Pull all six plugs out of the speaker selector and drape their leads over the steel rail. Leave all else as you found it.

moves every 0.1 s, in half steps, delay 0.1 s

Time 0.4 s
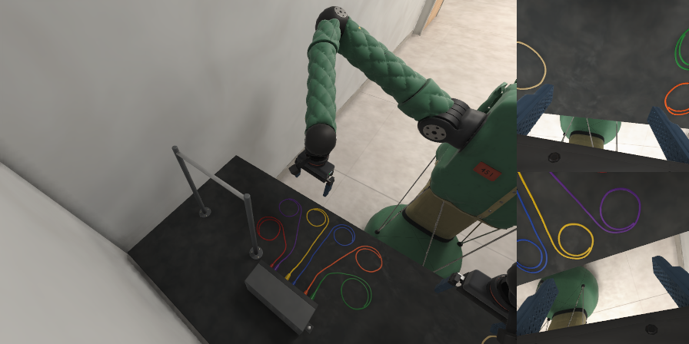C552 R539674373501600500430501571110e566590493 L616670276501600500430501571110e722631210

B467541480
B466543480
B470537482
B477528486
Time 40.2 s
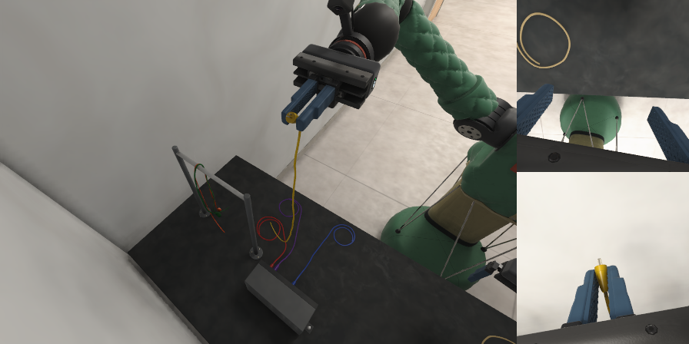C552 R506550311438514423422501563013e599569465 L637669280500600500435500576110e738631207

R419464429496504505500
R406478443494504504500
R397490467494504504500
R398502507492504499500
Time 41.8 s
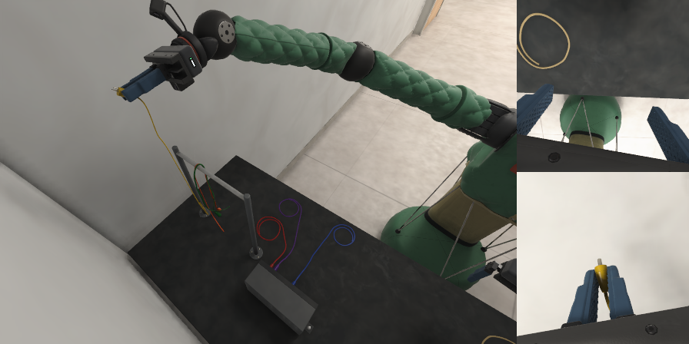C552 R440557341434510425430529565013e576599443 L637669280500600500435500576110e738630207

R576524591481504471500
R579526583483502472500
R579532581483502472500
R574540579482504469500
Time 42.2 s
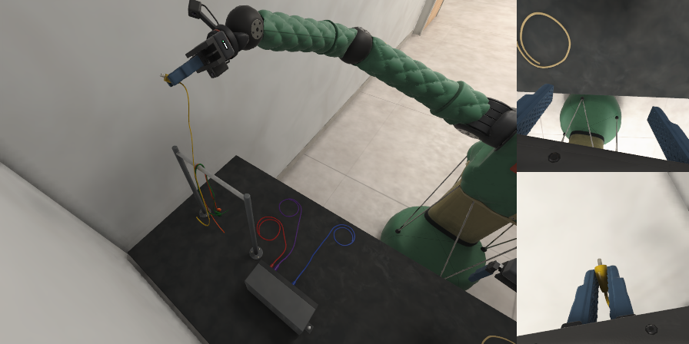C552 R455563360434512426440551562013e583601472 L637669280500600500435500576110e738631207

R570548578480504468500
R567560574480504468500
R559572567480504468500
R548576552482506465500e516558556
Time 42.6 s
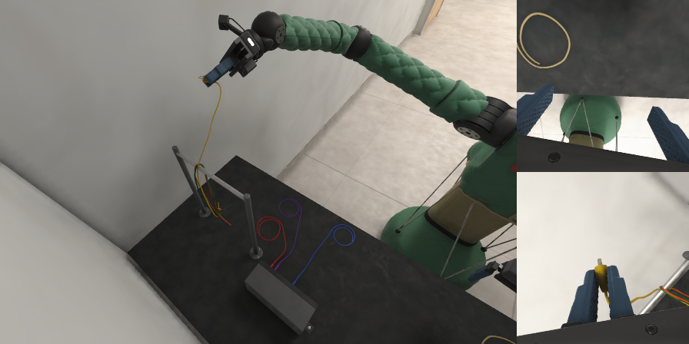C552 R468575376434516426456571555013e591609495 L637669280500600500435500576110e738631207

R536576538486508464500e510548539
R526582528488510465500e510540530
R521586523488512465500e506534522
R515596517486512464500
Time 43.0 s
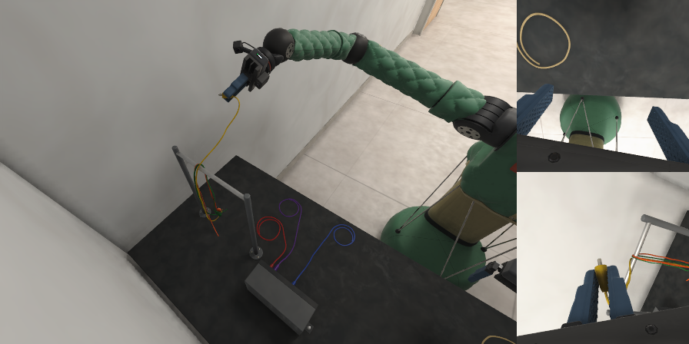C552 R474592384435524428479585548013e595620507 L637669280500600500435500576110e738631206

R510604513486512464500
R504608506487512467500
R504608501487512467500
R501608498486512464500
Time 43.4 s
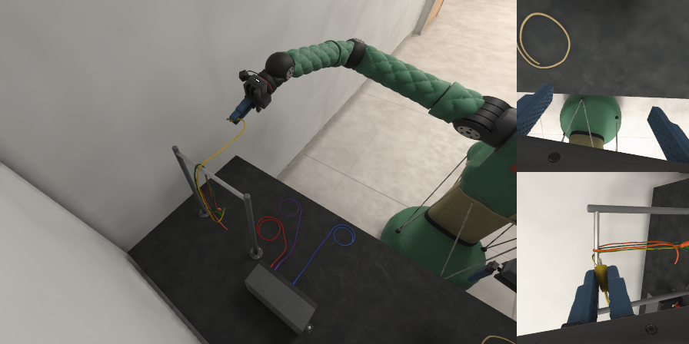C552 R475615387436533431505592540013e597628512 L637669280500600500435500576110e738631207

R500600496486512464500
R497594490486512464500e487500484
R495588485488512465500e480498475
R493588480489512468500
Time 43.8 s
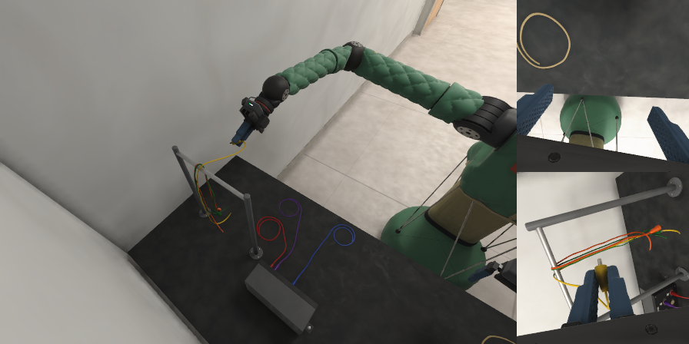C552 R474636385439542433532590528013e596631512 L637669280500600500435500576110e738631207

R489592474490512470500
R483594467493512474500
R478596459496512477500
R473598448496514477500
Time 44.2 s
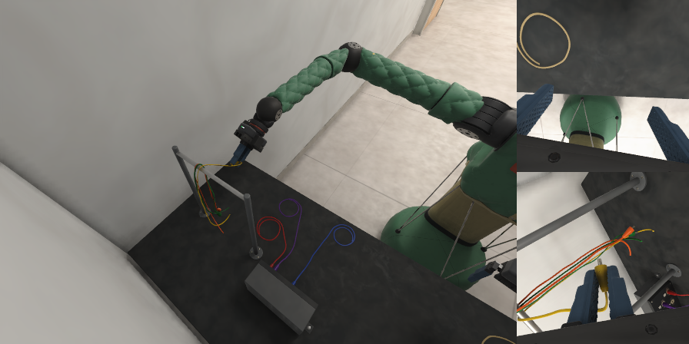C552 R470656379444551435552583519013e592629506 L637669280500600500435500576110e738631207

R471594443496514477500
R471586439496512477500
R471578439497512480500
R476560447499510482500e457482403
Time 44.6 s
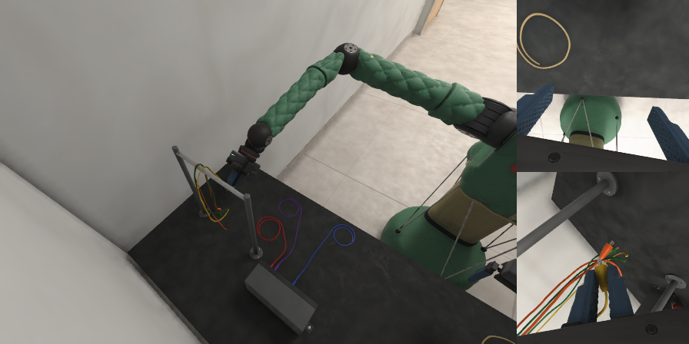C552 R463676367447558438567573512013e584622491 L637669280500600500435500576110e738631207

R483542461499508487500e467488420
R493516480
hold
hold
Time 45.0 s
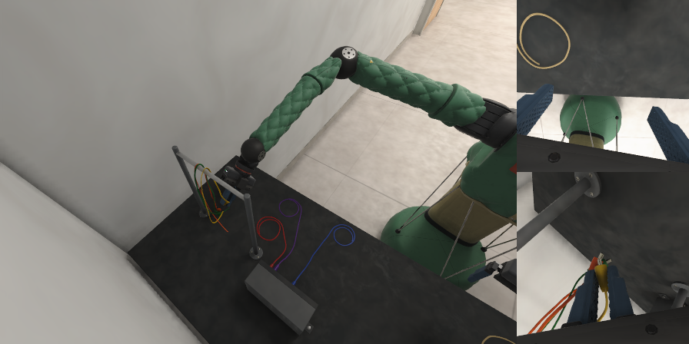C552 R460685361449562440573568508013e579619478 L637669280500600500435500576110e738631207

hold
hold
hold
R504496500500502500500
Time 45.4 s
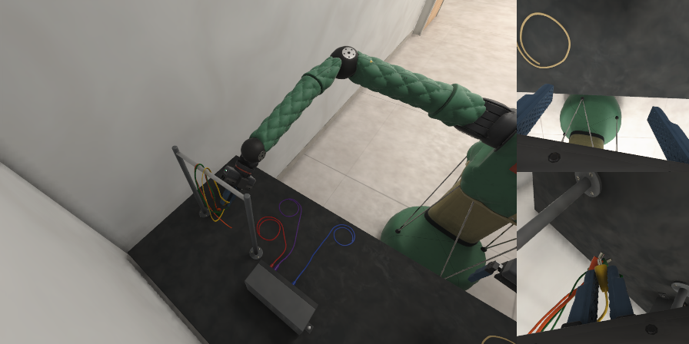C552 R460685360449562440573568508013e579619478 L637669280500600500435500576110e738631207

R504496500500502500516
R504494500
hold
hold
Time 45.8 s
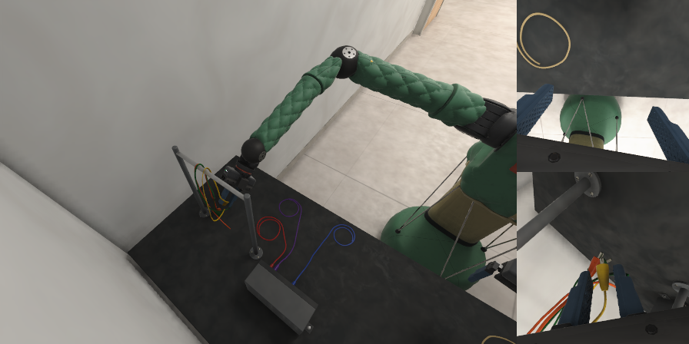C552 R460685360449562441573568507029e579619478 L637669280500600500435500576110e738631207

R509490506501498503500
R522474520504492506500
R541458532509488510500
R566450529513482512500
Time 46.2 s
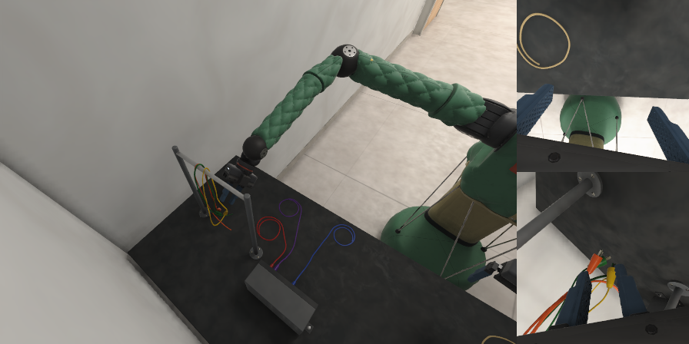C552 R462682363449562440571570511029e580619481 L637669280500600500435500576110e738631207

R581458509519476518500
R578478484526464526500
R573500458532454532500
R575514437534452533500
